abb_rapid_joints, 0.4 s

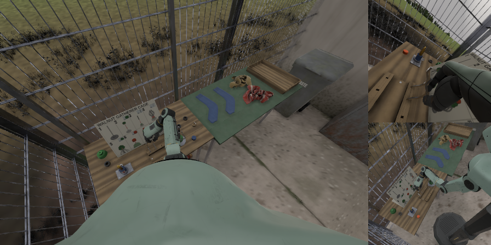R joints -4 24 63 43 -96 -99, 554 178 102, -5 12 -99, -25 96 13, 3, tips 19 40 148, 21 73 150, 8 52 90, -14 48 80. Torso joints 831. Base. Camera 100 -7 979, 55 -6 -83, -10 -99 0
MoveAbsJ [-4.0,23.7,63.4,43.5,-96.2,-98.7], vmax, fine, tool0;
g_MoveTo 3.5;
Set_thumb [19.4,40.0,148.3];
Set_index [21.2,72.8,150.2];
Set_middle [8.0,52.2,89.7];
Set_ring [-13.6,48.4,79.8];
Set_torso [830.6];
Set_base [0.0,0.0,0.0];

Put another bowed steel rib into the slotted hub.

MoveAbsJ [-3.7,23.4,62.9,43.6,-95.7,-99.5], vmax, fine, tool0;
g_MoveTo 3.4;
Set_thumb [19.3,40.0,148.3];
Set_index [21.8,72.3,150.2];
Set_middle [8.0,52.2,89.8];
Set_ring [-13.7,48.2,79.1];
